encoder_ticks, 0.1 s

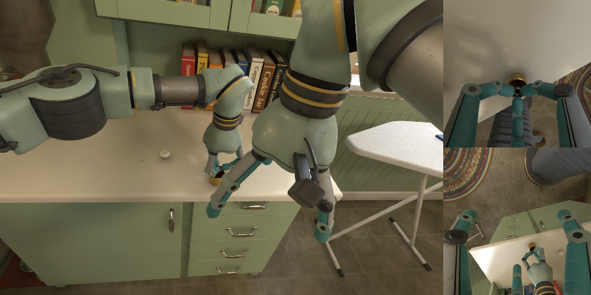R joints 115 24 -92 82 -113 126 105, 523 -119 229, 0 0 -100, 0 100 0, 142, tips 0 -82 147, 71 41 147, -71 41 147. L joints 94 0 -98 32 -116 107 -52, 667 64 45, 2 -1 -100, 65 -76 2, 13, tips 0 15 132, 13 -7 132, -12 -6 132. Torso joints 314. Camera 303 -169 478, 65 42 -64, 62 -77 13
3357,2319,999,2976,763,3482,3241,142,0,-82,147,71,41,147,-71,41,147,3121,2049,937,2414,732,3265,1460,13,0,15,132,13,-7,132,-12,-6,132,314

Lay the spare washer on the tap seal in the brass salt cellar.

3357,2320,1000,2976,763,3482,3242,142,0,-82,147,71,41,147,-71,41,147,3110,2045,938,2406,732,3251,1461,11,0,14,131,13,-6,132,-11,-5,131,314
